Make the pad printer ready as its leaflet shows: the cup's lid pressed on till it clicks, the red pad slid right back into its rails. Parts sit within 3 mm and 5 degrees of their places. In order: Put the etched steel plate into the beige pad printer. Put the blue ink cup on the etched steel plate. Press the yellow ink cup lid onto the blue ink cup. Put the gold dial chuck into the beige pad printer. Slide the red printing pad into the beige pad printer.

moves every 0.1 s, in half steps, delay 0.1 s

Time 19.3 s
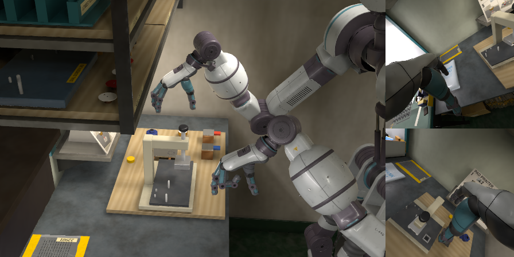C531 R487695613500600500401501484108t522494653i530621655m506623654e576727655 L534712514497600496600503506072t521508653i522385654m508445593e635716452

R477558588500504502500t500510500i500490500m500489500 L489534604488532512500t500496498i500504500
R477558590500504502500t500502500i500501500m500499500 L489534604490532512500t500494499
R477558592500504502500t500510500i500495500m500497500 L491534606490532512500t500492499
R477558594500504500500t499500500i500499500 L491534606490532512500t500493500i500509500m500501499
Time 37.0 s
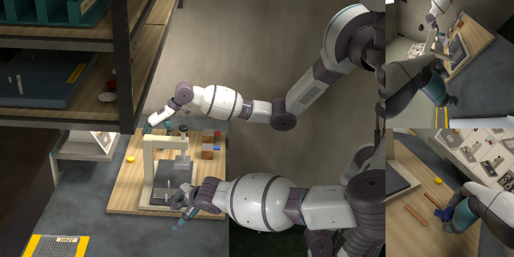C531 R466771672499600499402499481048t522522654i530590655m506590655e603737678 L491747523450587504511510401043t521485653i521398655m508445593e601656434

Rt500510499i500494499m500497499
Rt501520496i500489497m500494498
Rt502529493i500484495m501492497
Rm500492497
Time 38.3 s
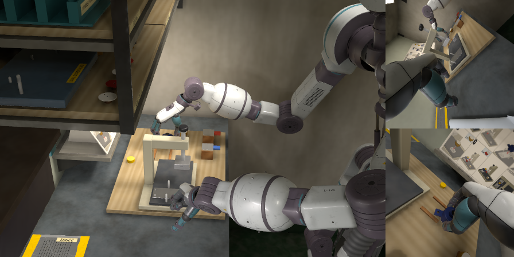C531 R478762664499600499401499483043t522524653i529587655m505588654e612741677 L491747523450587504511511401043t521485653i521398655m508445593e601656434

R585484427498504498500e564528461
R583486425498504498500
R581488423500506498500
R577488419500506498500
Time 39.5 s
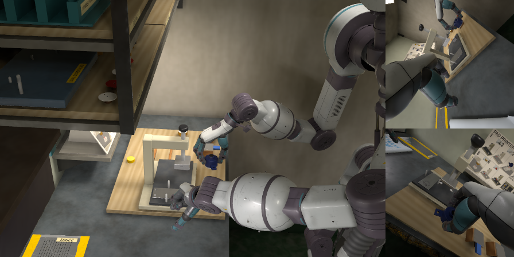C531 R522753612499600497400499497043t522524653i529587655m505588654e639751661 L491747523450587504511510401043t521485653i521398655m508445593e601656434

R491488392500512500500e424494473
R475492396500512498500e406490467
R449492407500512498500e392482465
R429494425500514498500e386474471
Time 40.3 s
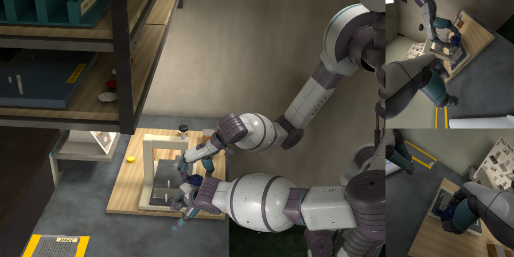C531 R504750574500600500401500517043t522524653i529587655m505588654e599742651 L491747523450587504511510401043t521485653i521398655m508445593e601656434

R410510509498508500500e448474489
R428510511500506502500t501527493e448468515
R452512513500504502500e464476522
R472512512500502502500
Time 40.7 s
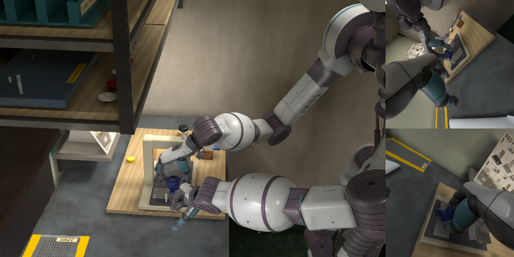C531 R486752575501600499403501522043t522524653i529587655m505588654e586736649 L491747523450587504511510401043t521485653i521398655m508445593e601656434

R488508506
hold
hold
hold
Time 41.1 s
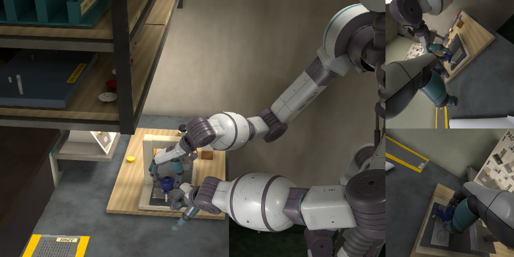C531 R480754576500600500403500524043t522524653i529587655m505588654e584734650 L491747523450587504511510401043t521485653i521398655m508445593e601656434

hold
hold
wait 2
R500506500
R500512500
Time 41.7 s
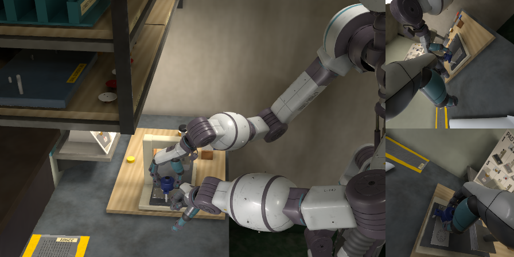C531 R480754576500600500403500524043t522524653i529587655m505588654e584734650 L491747523450587504511510401043t521485653i521398655m508445593e601656434

R500518500502500502500
R500518500
R500522500500500500500
R500520500
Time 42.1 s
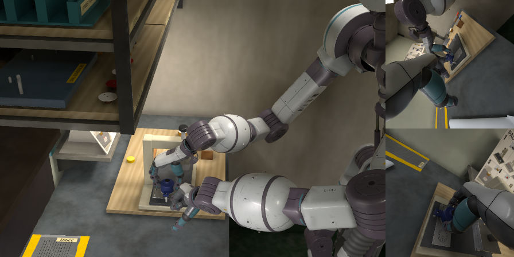C531 R480758576499600501403499524043t522524653i529587655m505588654e585735650 L491747523450587504511510401043t521485653i521398655m508445593e601656434

R500514500
hold
hold
hold
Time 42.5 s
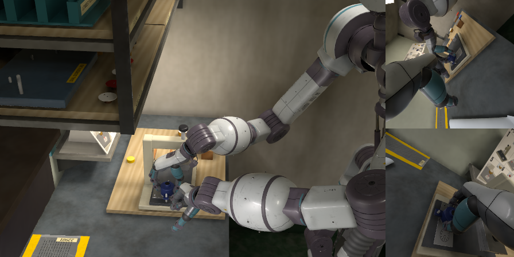C531 R480761576499600500403499524043t522524653i529587655m505588654e586736650 L491747523450587504511510401043t521485653i521398655m508445593e601656434

Rt500514498i500491498m501495499
Rt500499500i500499500m500499500
Ri500501500m500501500
hold
Rt500501500i500501500m500501500
Rt500499500i500501500m500501500
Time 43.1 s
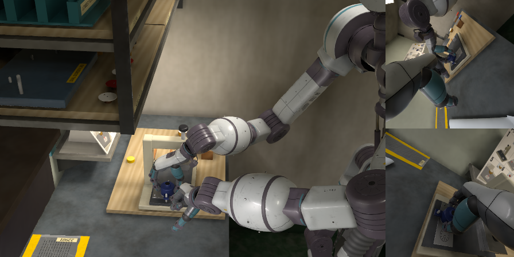C531 R480761576499600500403499524047t522522653i530589655m505589655e586736650 L491747523450587504511510401043t521485653i521398655m508445593e601656434

Rt500496500i500505500m500505500
Rt500494500i500510500m500509500
R500500500t500496500i500507500m500507500
Rt500499500
Rt500501500m501500500
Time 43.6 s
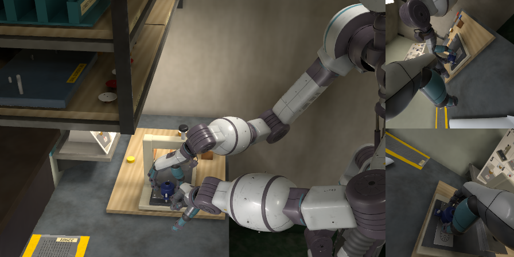C531 R480761576499600500403499524060t522517653i530597655m505597655e586736650 L491747523450587504511510401043t521485653i521398655m508445593e601656434

hold
Rt500501500
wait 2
R500482500t500502500i500499500m500499500
R502462500500496500500t500506500i500496500m500498500
R512436500500490500500t500502500i500499500m500499500e484486516
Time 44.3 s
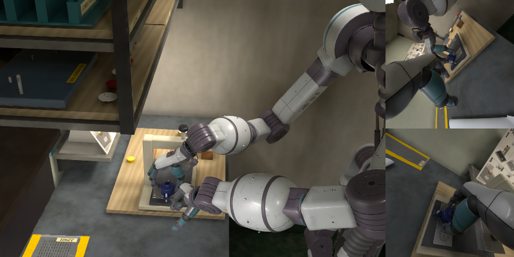C531 R481758576499600500403499524057t522519653i530597655m506597655e586736650 L491747523450587504511510401043t521485653i521398655m508445593e601656434

R524418500502484502500t500499500e482484526
R540408500502478502500t500498500
R558412501502472500500
R570416507502470500500
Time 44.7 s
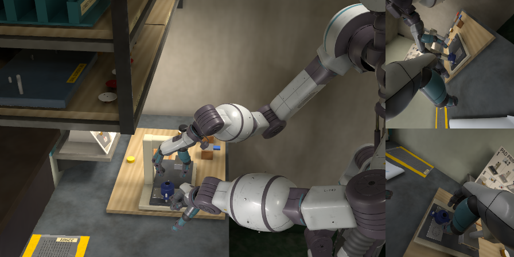C531 R487741576497600501401497510056t522520653i530596655m506596655e583733654 L491747523450587504511511401043t521485653i521398655m508445593e601656434

R576422511502468500500
R580432519502466500500e507490558
R584438529502464500500e511488566
R584446543502464500500e519488576
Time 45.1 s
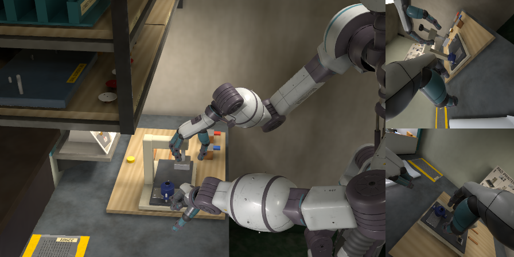C531 R503725579494600502401495486056t522520653i530596655m506596655e584731665 L491747523450587504511511401043t521485653i521398655m508445593e601656434

R579456557500462498500
R567472575502462498500
R551484589502462498500
R527502598502464496500
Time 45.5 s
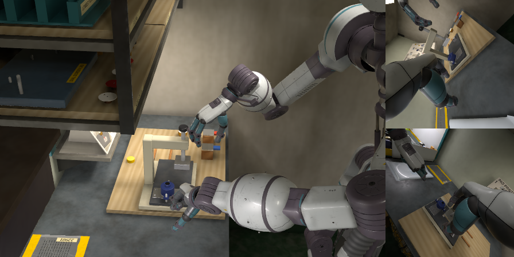C531 R519717593492600502409494459056t522520653i530596655m506596655e590728684 L491747523450587504511511401043t521485653i521398655m508445593e601656434

R503516604500464496500
R477530600500466496500
R455538590500468498500
R437544577502470498500
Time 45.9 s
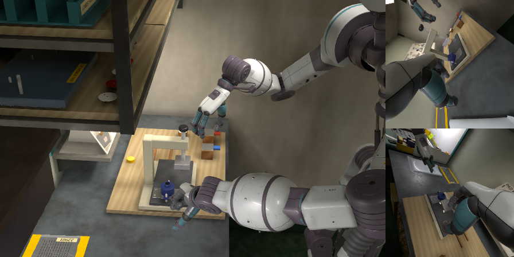C531 R519720612493600501421495439056t522520653i530596655m506596655e602718709 L491747523450587504511510401043t521485653i521398655m508445593e601656434

R425548565502472498500
R415548555500474498500e484482510
R413548547500476500500e472490494
R412546539500476500500e462494484
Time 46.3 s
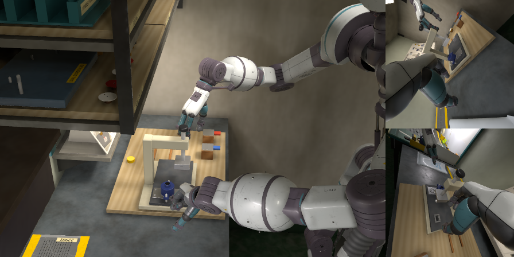C531 R504730626494600501436497424056t522520653i530596655m506596655e603711717 L491747523450587504511510401043t521485653i521398655m508445593e601656434

R410546535500478500500
R408548531502478500500
R406548529502478502500
R406548525502480502500
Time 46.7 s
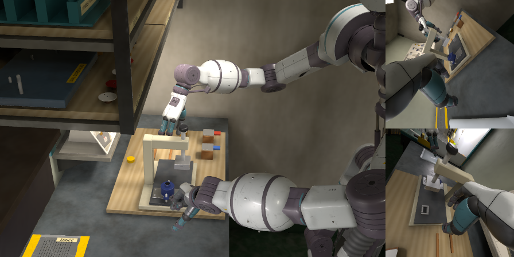C531 R482741634495600500452498412056t522520653i530596655m506596655e592710712 L491747523450587504511510401043t521485653i521398655m508445593e601656434

R408548523502480502500
R408548521502480502500
R406548519502480502500
R406548519502480500500
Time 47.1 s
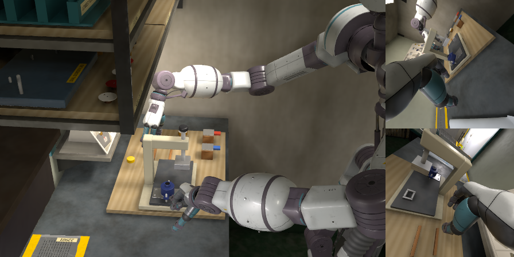C531 R461752639494600500466498406056t522520653i530596655m506596655e577708700 L491747523450587504511510401043t521485653i521398655m508445593e601656434

R412548515502480500500
R424544511504482502500
R442538509504484502500
R462528508504488502500
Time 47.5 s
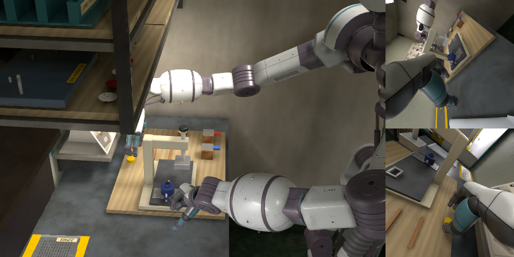C531 R445761642495600499479498402056t522520653i530596655m506596655e559700683 L491747523450587504511510401043t521485653i521398655m508445593e601656434

R480518504504492502500
R492510502
R498504500502498502500
hold
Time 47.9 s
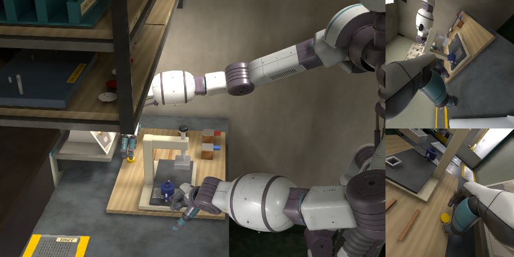C531 R440765643494600500486499401056t522520653i530596655m506596655e551694675 L491747523450587504511510401043t521485653i521398655m508445593e601656434

R500500500500500500500
hold
hold
hold
R500508500t500502500i500498500m500498500
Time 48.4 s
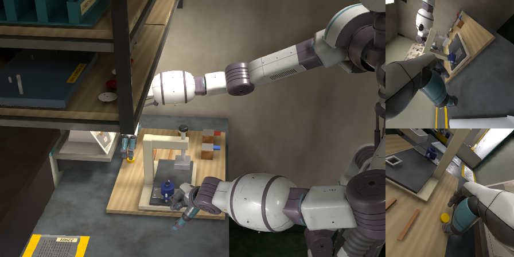C531 R440765643494600500486499401056t522520653i530596655m506596655e551695675 L491747523450587504511510401043t521485653i521398655m508445593e601656434

R498520500t500505500i500495500m500495500
R498530498i500495500m500495500
R496534498t500505500i500494500m500495500
R498532498t500504500i500494500m500495500
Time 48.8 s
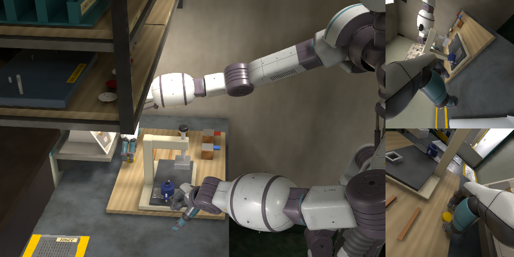C531 R439770642494600500486499401047t522524653i530592655m506591655e550694672 L491747523450587504511510401043t521485653i521398655m508445593e601656434

R500524498t500504500i500494500m500495500
R500512502500500500500t500504500i500494500m500495500
R500506502t499504500i500494500m500495500
Rt499505500i500494500m500495500
